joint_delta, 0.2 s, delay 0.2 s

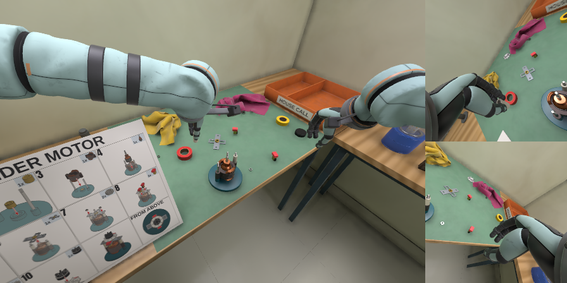R joints 81 98 -60 127 97 -83 88, 483 -314 201, 0 0 -100, 99 -13 0, 23, tips 13 22 104, 20 57 105, 5 57 105. L joints 123 38 -96 98 103 -89 125, 541 -5 192, 0 0 -100, -99 -16 0, 5, tips 12 -29 105, 21 -45 106, 5 -47 105. Torso joints 201. Base. Camera 176 -11 506, 72 -8 -69, -10 -100 2

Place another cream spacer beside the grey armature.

R501498500500500498502500t500500500 L517371475463518480634495t501494498i499503499m500502499 B500500500
